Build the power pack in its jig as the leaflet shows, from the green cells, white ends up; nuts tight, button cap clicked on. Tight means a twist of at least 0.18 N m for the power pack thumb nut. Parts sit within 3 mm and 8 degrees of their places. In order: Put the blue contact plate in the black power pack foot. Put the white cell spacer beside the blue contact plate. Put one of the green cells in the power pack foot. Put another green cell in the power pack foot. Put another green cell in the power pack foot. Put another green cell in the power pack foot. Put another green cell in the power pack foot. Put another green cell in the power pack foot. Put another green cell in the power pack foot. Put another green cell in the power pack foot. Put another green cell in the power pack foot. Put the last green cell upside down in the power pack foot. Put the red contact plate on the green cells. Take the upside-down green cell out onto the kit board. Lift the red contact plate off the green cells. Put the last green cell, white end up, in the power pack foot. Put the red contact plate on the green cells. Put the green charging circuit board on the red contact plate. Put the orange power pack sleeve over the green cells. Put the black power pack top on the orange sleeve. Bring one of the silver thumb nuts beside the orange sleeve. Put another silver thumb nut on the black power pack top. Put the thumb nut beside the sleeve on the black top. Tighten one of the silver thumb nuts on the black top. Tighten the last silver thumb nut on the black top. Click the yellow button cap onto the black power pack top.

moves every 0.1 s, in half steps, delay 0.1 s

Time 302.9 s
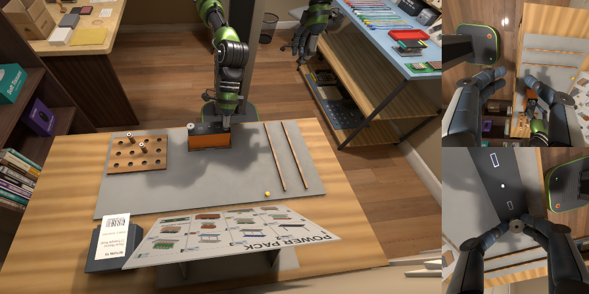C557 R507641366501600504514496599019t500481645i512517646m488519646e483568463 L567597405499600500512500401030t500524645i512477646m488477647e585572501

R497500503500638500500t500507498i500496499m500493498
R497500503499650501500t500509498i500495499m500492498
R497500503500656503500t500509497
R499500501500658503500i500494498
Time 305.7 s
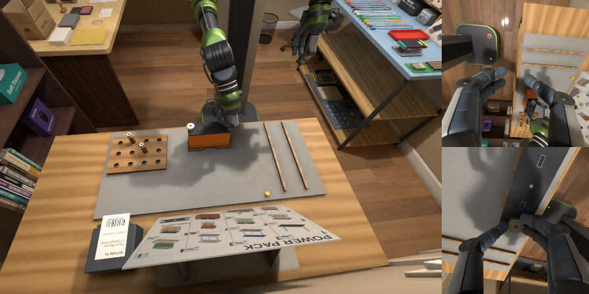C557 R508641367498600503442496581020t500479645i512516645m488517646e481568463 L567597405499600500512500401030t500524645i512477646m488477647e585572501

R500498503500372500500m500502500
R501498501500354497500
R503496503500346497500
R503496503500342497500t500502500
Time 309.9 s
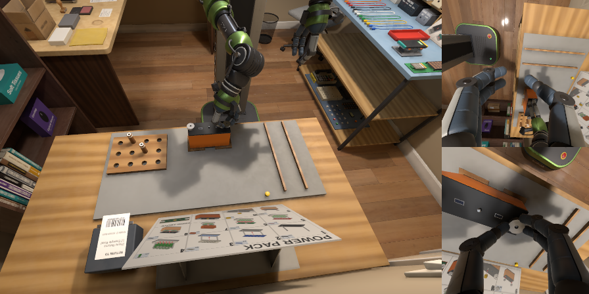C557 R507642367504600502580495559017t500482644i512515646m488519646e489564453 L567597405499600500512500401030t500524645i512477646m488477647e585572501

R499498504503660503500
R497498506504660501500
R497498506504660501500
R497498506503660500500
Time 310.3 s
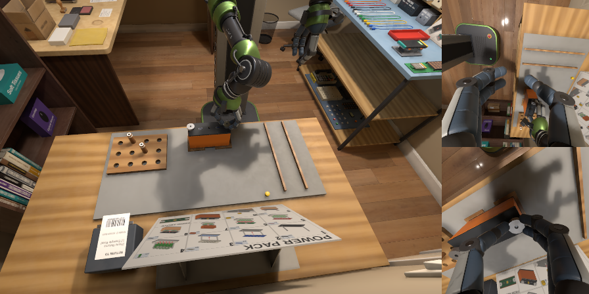C557 R508641367504600497593495464017t500482644i512515646m488518646e494556438 L567597405499600500512500401030t500524645i512477646m488477647e585572501

R497498506503660500500
R497498506503660500500
R497498503503660497500
R497498503503660497500
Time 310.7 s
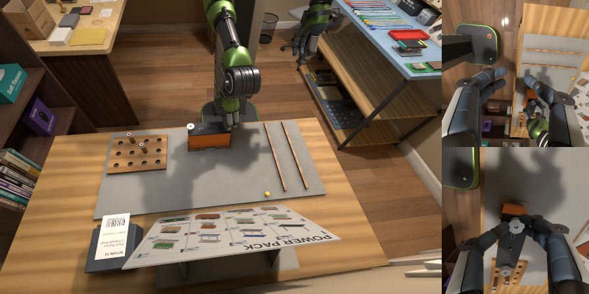C557 R508641367501600495530495405017t500482644i512515646m488518646e492550430 L568597405499600500512500401030t500524645i512477646m488477647e585572501

R497498503503660497500
R497498503503662497500
R497498503500662497500
R497498503500660497500
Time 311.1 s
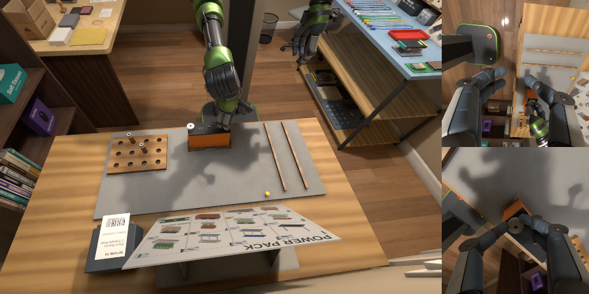C557 R508642367497600496454495411017t500481644i512514646m488517646e485554434 L568597405499600500512500401030t500524645i512477646m488477647e585572501

R497498503500660497500
R497498503499660496500
R499498501497660497500
R499498501497656497500
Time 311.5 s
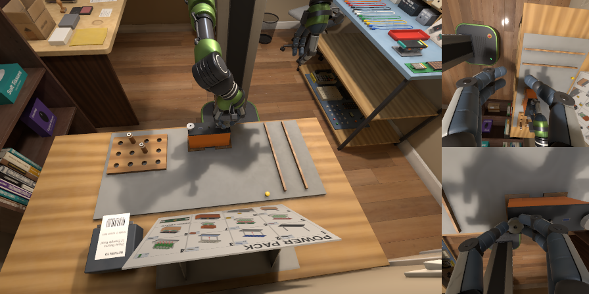C557 R508642367495600500400495492017t500481644i512513645m488517646e481563448 L567597405499600500512500401030t500524645i512477646m488477647e585572501

R499498501497650497500
R499498501497630497500
R500498500496606499500t500507498i500497499m500495498
R501498501496552499500t500503499i500499499m500498499
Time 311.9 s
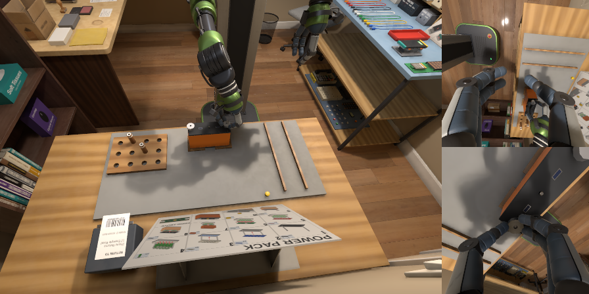C557 R508642367497600504428495570017t500481644i512513645m488517646e481567460 L567597405499600500512500401030t500524645i512477646m488477647e585572501

R501498501497494500500t500499500i500501500m500501500
R500498503499434501500t500498500i500501500m500501500
R501498504500392500500t500497500i500502500m500502500
R501498504500366500500m500501500
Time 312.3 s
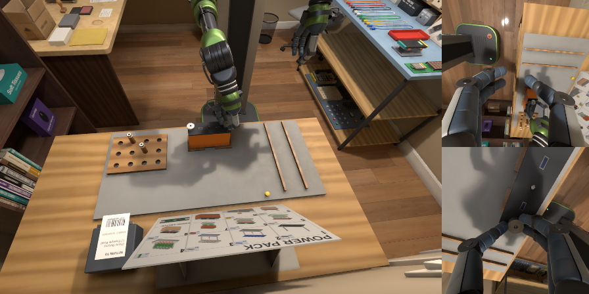C557 R507642367497600503437496577021t500479644i512515646m488519646e481568462 L567597405499600500512500401030t500524645i512477646m488477647e585572501

R503498503500352497500
R503498503500344497500
R501496501500342497500t500501500
R501496504500340497500
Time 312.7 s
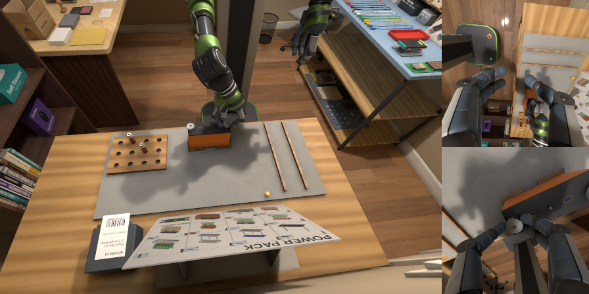C557 R508642367495600500401495509024t500477645i512517646m488520646e481564452 L567597405499600500512500401030t500524645i512477646m488477647e585572501

R500496506501340499500
R500496506503340500500
R499496504503342500500
R499496504501342501500
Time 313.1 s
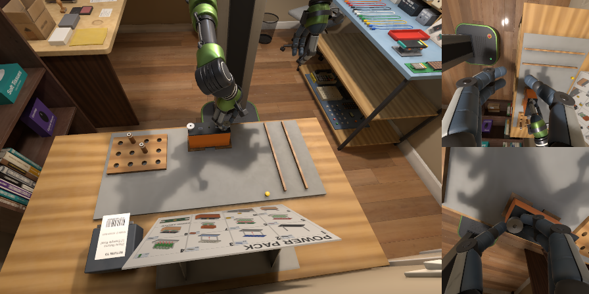C557 R508642367498600496431495428024t500477645i512517646m488520646e484557437 L567597405499600500512500401030t500524645i512477646m488477647e585572501

R497496506501342501500
R497496506501340504500i500499500
R496496504501340504500
R497496503501340504500
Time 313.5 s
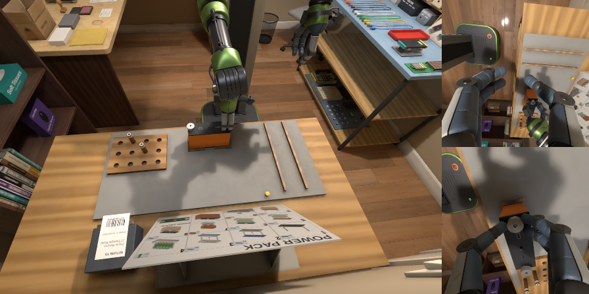C557 R508642367502600495513495401024t500477645i512517646m488520646e490550429 L567597405499600500512500401030t500524645i512477646m488477647e585572501

R496498501500342503500t500501500i500498499
R496498501500342503500t500502500
R496498501497340503500i500498499
R496498501497340503500
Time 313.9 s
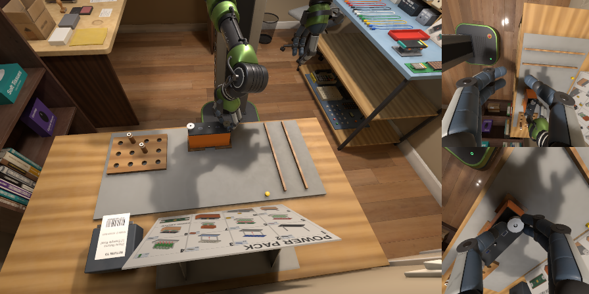C557 R508642367505600499585495448023t500478645i512518646m488520646e494554435 L567597405499600500512500401030t500524645i512477646m488477647e585572501

R496498501497340503500i500497499
R499498499496340501500i500497499
R499498499496340501500
R499498499496342501500
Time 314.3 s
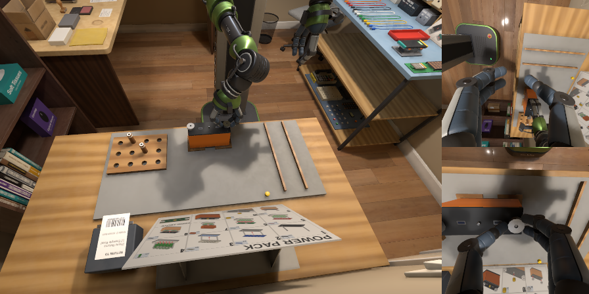C557 R507642367505600503594495535023t500479645i512518646m488520646e491562449 L567597405499600500512500401030t500524645i512477646m488477647e585572501

R500498497494348500500
R500496497494362500500t500499500i500502501m500499500
R500496497493384499500t500504499i500499500m500496499
R500496497494414500500t500508498i500496499m500493498
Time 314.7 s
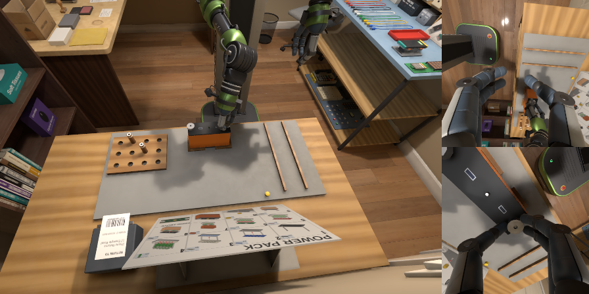C557 R507642367501600505535494594023t500478645i512517645m488520646e485567461 L567597405499600500512500401030t500524645i512477646m488477647e585572501

R499498499496450499500t500510497i500494498m500492497
hold
Ri500493498m500491497
Rt500506498i500494499m500492498
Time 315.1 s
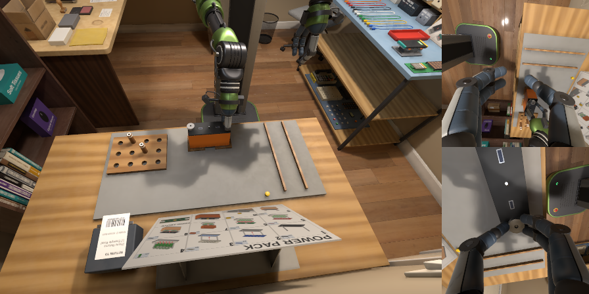C557 R508642367500600504497496600018t500482644i512516645m488518646e483568464 L567597405499600500512500401030t500524645i512477646m488477647e585572501

Rt500507498i500493499m500491498
R499498501500502500500
R499498501500522500500
R499498501500548500500i500494498
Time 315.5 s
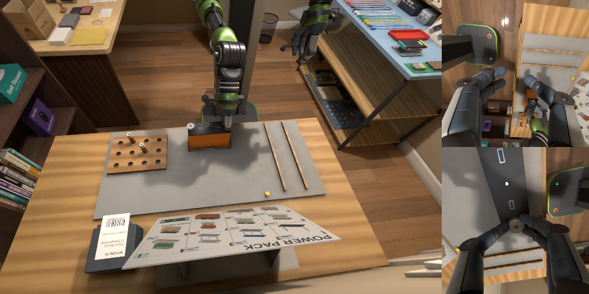C557 R508641367500600503498497600018t500482644i512515646m488518646e483568464 L567597405499600500512500401030t500524645i512477646m488477647e585572501

R499498501500584500500t500507498i500495498m500493497
R499500501500614500500t500503499i500498499m500496498
R496500501500636500500
R496498501500650503500m500496499
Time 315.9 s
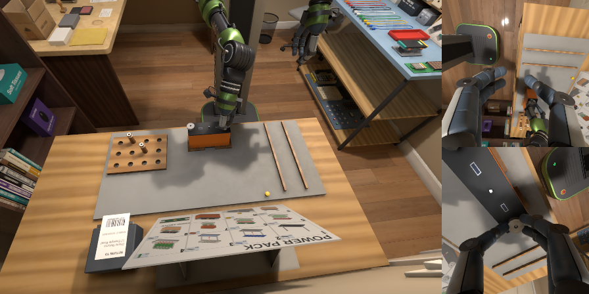C557 R507642367503600504543495590018t500481645i512515646m488518646e485568461 L567597405499600500512500401030t500524645i512477646m488477647e585572501

R496498501500656503500t500505499i500497499m500494499
R499498501500658503500t500506498i500495498m500492498
R499498501500660503500t500507498i500494498m500491497
R499498501501660501500
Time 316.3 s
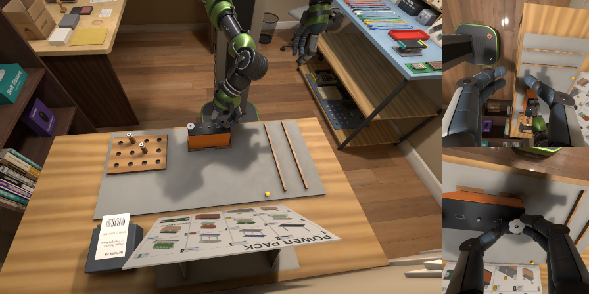C557 R507642367504600501593495535018t500482644i512516646m488518647e490563450 L567597405499600500512500401030t500524645i512477646m488477647e585572501

R497498503501660501500
R499498504503658500500t500506498m500493498
R499498504503658500500
R499498504503660500500
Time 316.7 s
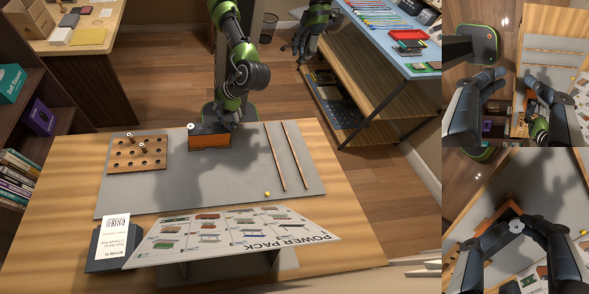C557 R508642367503600497580495440018t500482644i512516646m488518646e494554436 L567597405499600500512500401030t500524645i512477646m488477647e585572501

R497498503501660499500i500495499
R497498503503660497500
R499498501501660496500
R499498501501660496500
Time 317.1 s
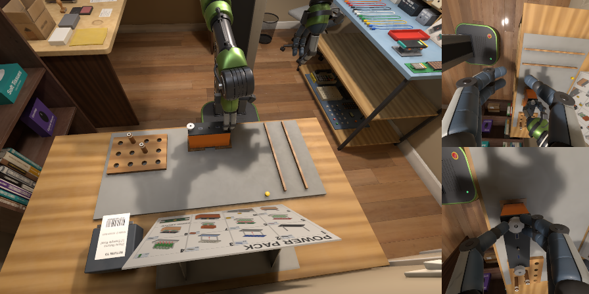C557 R508642367499600495503495400018t500481644i512515646m488517646e491550429 L568597405499600500512500401030t500524645i512477646m488477647e585572501

R499498501500660497500
R499498501500660497500t500506498i500497499m500496499
R499498501500660497500
R499498501499662496500
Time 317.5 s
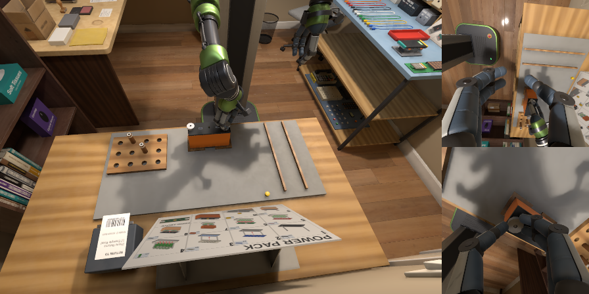C557 R508642367495600498424495435018t500480645i512515646m488516646e484556436 L567597405499600500512500401030t500524645i512477646m488477647e585572501

R499498501499662496500
R499498501497662497500
R499498501497658497500
R500498500496652499500
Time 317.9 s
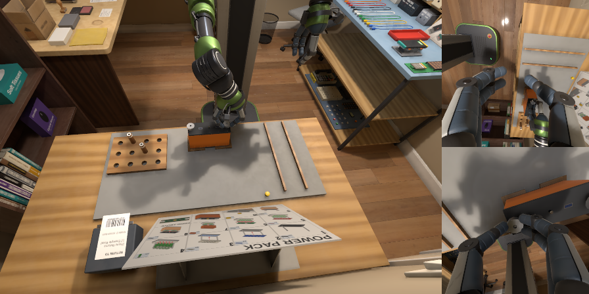C557 R508642367495600502402495520018t500480645i512514646m488516646e481564451 L567597405499600500512500401030t500524645i512477646m488477647e585572501

R500498500494636497500
R499498499494614497500
Rt500504499i500499499m500498499
R501498499496510499500t500499500i500499500m500499500
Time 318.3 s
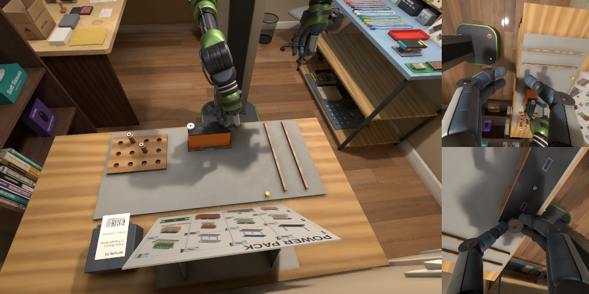C557 R508642367498600504441495581018t500480645i512514646m488516646e481568461 L567597405499600500512500401030t500524645i512477646m488477647e585572501

R500498500497450500500t500498500i500501500m500501500
R501498501499404501500t500497500i500503500m500502500
R501498501500374500500i500502500
R501498501499356499500
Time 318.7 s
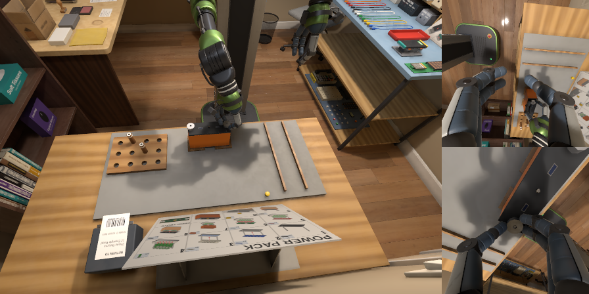C557 R507642367496600503422495563023t500477645i512516646m488518647e481568461 L567597405499600500512500401030t500524645i512477646m488477647e585572501

R503498503500346497500
R503496503500342497500
R503496503500340497500
R501496504501342499500
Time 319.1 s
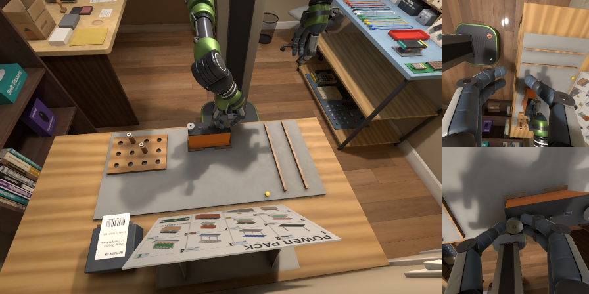C557 R508642367495600499402495482024t500476645i512517646m488519646e481563449 L567597405499600500512500401030t500524645i512477646m488477647e585572501

R500496506501342499500
R499496504503342500500
R499496504503342500500i500502500m500502500
R497496506503340503500
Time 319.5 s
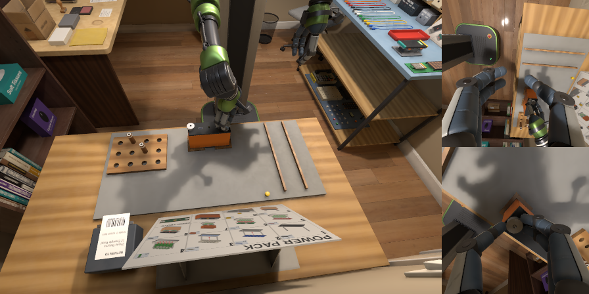C557 R508642367499600495452495412024t500476645i512517646m488519646e485555435 L567597405499600500512500401030t500524645i512477646m488477647e585572501

R497496506503340503500i500502500
R497496506501340504500t500501500i500502500m500501500
R497496503500342503500i500503501m500501500
R497498503500342503500
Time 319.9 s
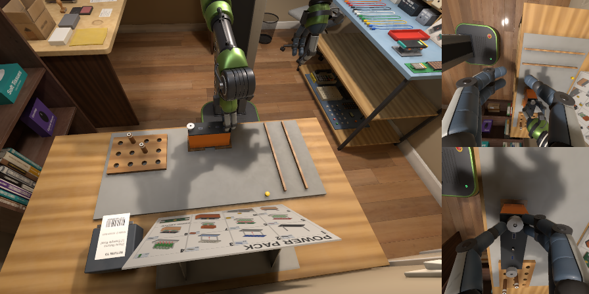C557 R507642367503600496539495408026t500477645i512519646m488521647e491549429 L567597405499600500512500401030t500524645i512477646m488477647e585572501

R496498501500340503500t500500501
R497498500499340504500
R497498500497340503500i500501500
R499498499497340503500
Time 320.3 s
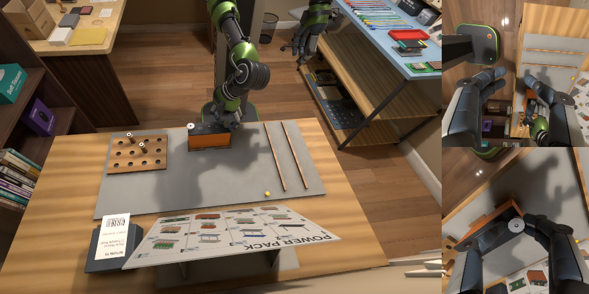C557 R507642367505600500596495473027t500477646i512521647m488521647e494555437 L567597405499600500512500401030t500524645i512477646m488477647e585572501

R499498499496340501500
R499496499496340501500
R499496499494342500500
R499496499494346500500
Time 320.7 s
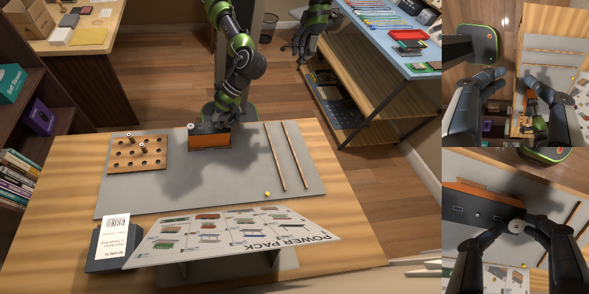C557 R507642367504600504581494558027t500477646i512522647m488521647e490563452 L567597405499600500512500401030t500524645i512477646m488477647e585572501

R501498499494356500500t500504500i500495500m500496500
R501498496494376500500t500504499i500498500m500498500
R501496496493402499500t500507498i500495499m500495499
R500496497496440499500t500510496i500493497m500493497
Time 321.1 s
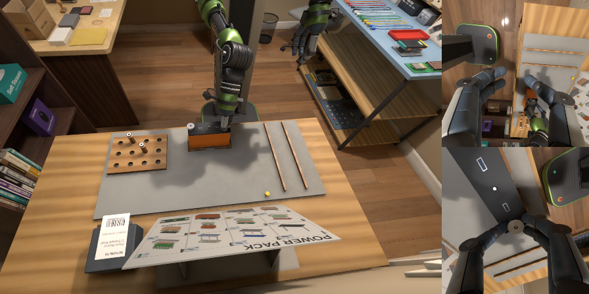C557 R507642367500600505523495597023t500479646i512519647m488519647e484568461 L567597405499600500512500401030t500524645i512477646m488477647e585572501

R500496500496470499500m500492497
Rt500509497i500494498m500491497
Rt500507498i500496499m500492498
Rt500505499i500497500m500493499
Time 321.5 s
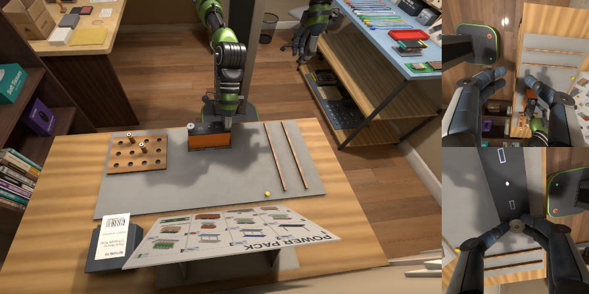C557 R508642366500600503497497600018t500483644i512517645m488519646e483568464 L567597405499600500512500401030t500524645i512477646m488477647e585572501

hold
Rm500493498
R499498501500506500500t500504499i500497499
R499498501500526500500t500503499i500498499m500495498
R499498501500554500500m500496498
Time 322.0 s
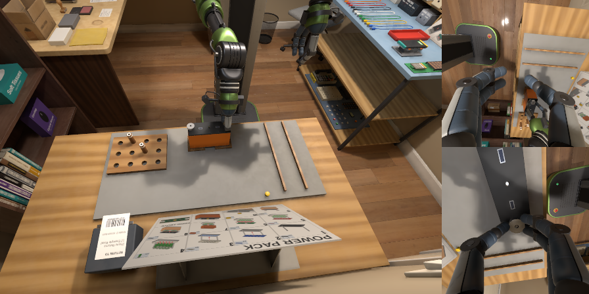C557 R508642367500600503498497600019t500482645i512517646m488519647e483568464 L567597405499600500512500401030t500524645i512477646m488477647e585572501

R497498503500588500500m500495498
R497498503500616500500t500502499i500499500
R497498503500636500500t500503499
R499498501500648500500t500504499
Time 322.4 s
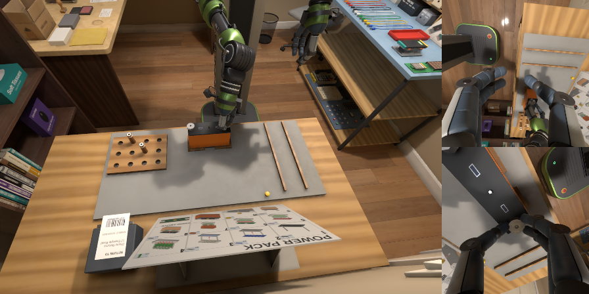C557 R507642367502600504537496593019t500482645i512517646m488519646e485567461 L567597405499600500512500401030t500524645i512477646m488477647e585572501

R499498501499652501500t500505498i500498499m500494498
R499498501500654503500t500506498i500497499m500493498
R499498501501654501500t500506498i500496499m500492498
R499498501501656501500t500506498
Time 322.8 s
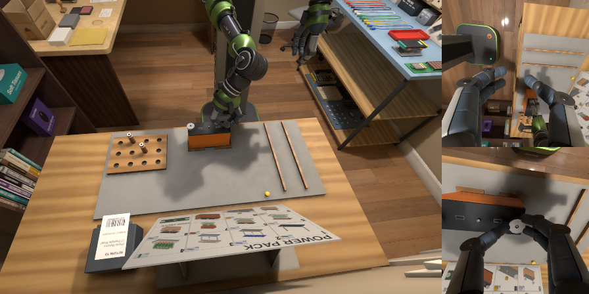C557 R507642367504600501594496534018t500482644i512517646m488519646e490563450 L567597405499600500512500401030t500524645i512477646m488477647e585572501

R500498503501656501500i500495499
R499498504503656500500
R499498504503656500500i500496499
R499498504501656499500
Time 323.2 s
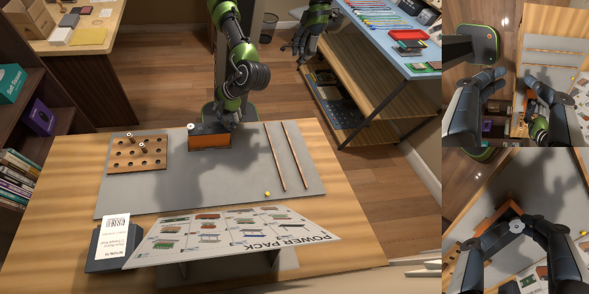C557 R507642367503600497580496441018t500482644i512517646m488518646e494554436 L567597405499600500512500401030t500524645i512477646m488477647e585572501

R500498503501656499500
R500498503503656497500t500505499i500497499m500494498
R499496501501656496500m500495498
R499498501501656496500
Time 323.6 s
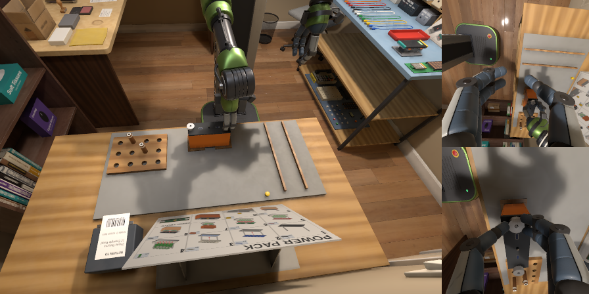C557 R508642367500600495517495402018t500482645i512516646m488518646e491549429 L568597405499600500512500401030t500524645i512477646m488477647e585572501

R499498501500656497500t500505498i500498499
R500498500500656497500m500497499
R500498500499656496500
R500498500499656496500t500507498
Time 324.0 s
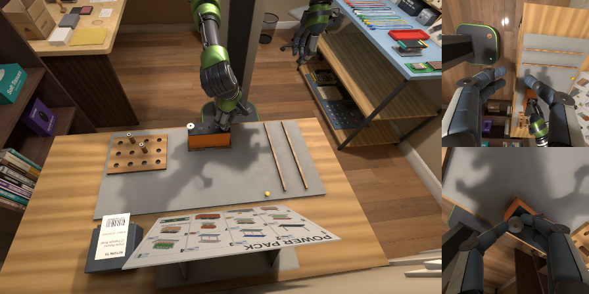C557 R508642367496600498428495431018t500481645i512516646m488517646e485555436 L567597405499600500512500401030t500524645i512477646m488477647e585572501

R499498501499658496500t500509497i500497499m500496499
R499498499497658497500i500496499
R497498500497658497500
R499498499496654499500i500497499
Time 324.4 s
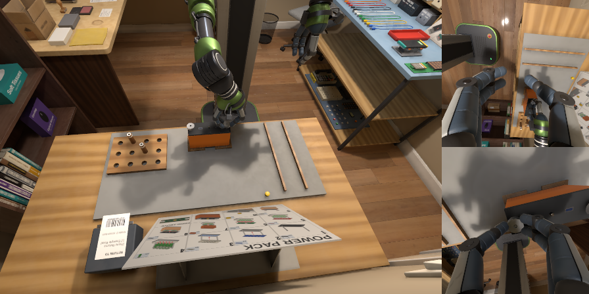C557 R508642367495600502401495512018t500481645i512516646m488516646e481563449 L567597405499600500512500401030t500524645i512477646m488477647e585572501

R499496499494634497500
R499496499494604497500t500507498i500498499m500497499
R499496499494546497500t500502500i500499500m500499500
R500498500496488499500t500499500i500501500m500501500
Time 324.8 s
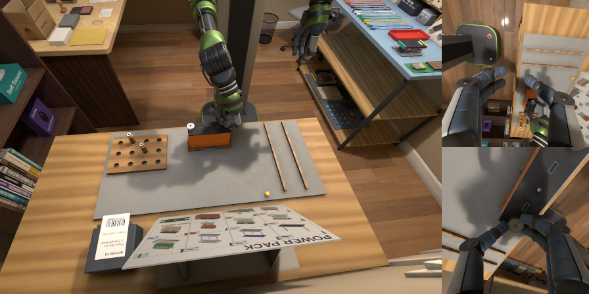C557 R508642367498600504433495574018t500481645i512516646m488516646e481568460 L567597405499600500512500401030t500524645i512477646m488477647e585572501

R499498501497428500500t500498500i500502500m500502500
R499498501499384501500t500497500i500502500m500502500
R501498501499358499500i500502500
R503498503500348497500
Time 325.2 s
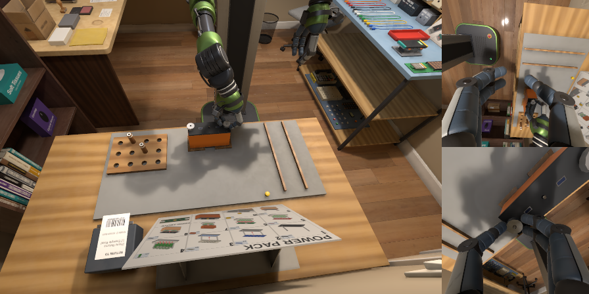C557 R507642367495600502410495543024t500477646i512518646m488518646e481567458 L567597405499600500512500401030t500524645i512477646m488477647e585572501

R503498503500346497500
R501496504500346497500
R501496504501346499500
R500496506503346500500
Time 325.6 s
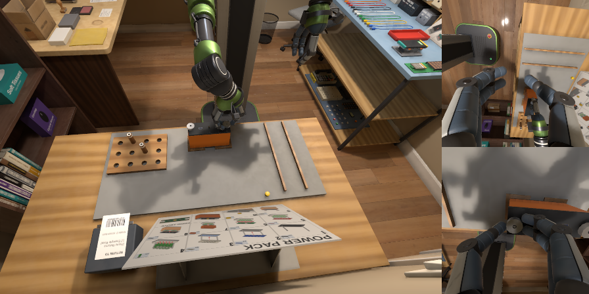C557 R508642367496600497409495459025t500476646i512519646m488519646e482561445 L567597405499600500512500401030t500524645i512477646m488477647e585572501

R499496504503346500500
R499496504503346500500t500501500i500502500m500502500
R499496504501346501500
R499496504501344501500m500502500
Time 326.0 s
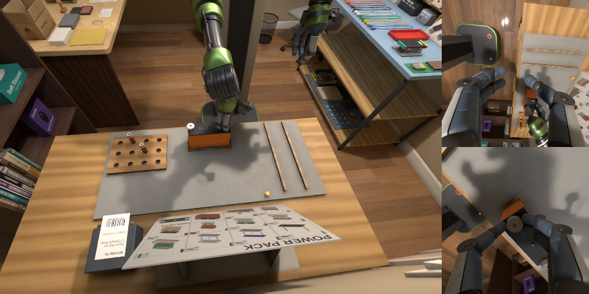C557 R507642367500600496473496404025t500477645i512520646m488520646e486553432 L567597405499600500512500401030t500524645i512477646m488477647e585572501

R497496503500344503500i500501500
R497496503500344503500i500501500m500501500
R499498501500344503500
R499498501500344503500
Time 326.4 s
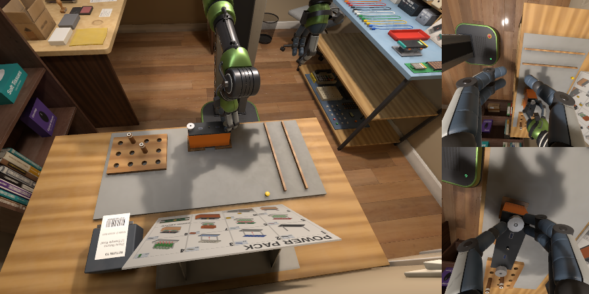C557 R507642367503600497547495412026t500477645i512521646m488521646e492550430 L567597405499600500512500401030t500524645i512477646m488477647e585572501

R499498499497344503500t500499500m500501500
R497498500497344503500
R499498499496344501500
R499498499496344501500
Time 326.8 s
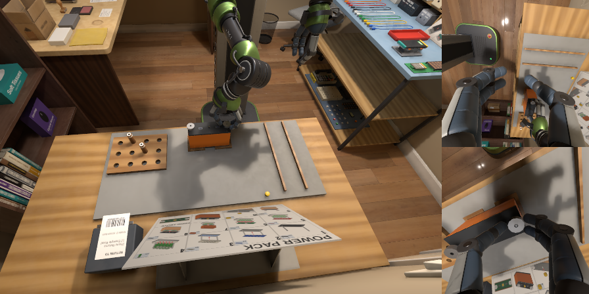C557 R507642367505600501599495491028t500477645i512521646m488522646e493557440 L567597405499600500512500401030t500524645i512477646m488477647e585572501

R499498499496344501500
R499498499496344501500
R500498497496348501500
R501498499494354500500t500502500m500499500
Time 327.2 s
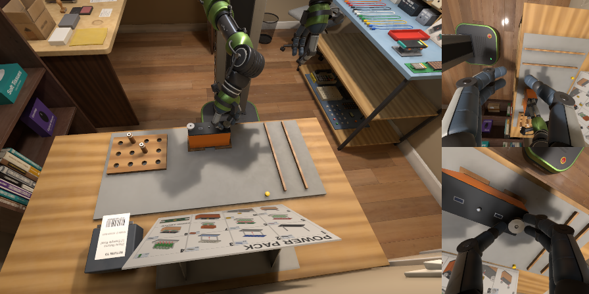C557 R507642367503600505571495570028t500477645i512521646m488522646e489565454 L567597405499600500512500401030t500524645i512477646m488477647e585572501

R503496497494372497500t500505500i500496500m500496500
R500496497494394497500
R500496497494428497500t500501499i500500501m500499500
R499498499496460499500t500503498i500499499m500499499
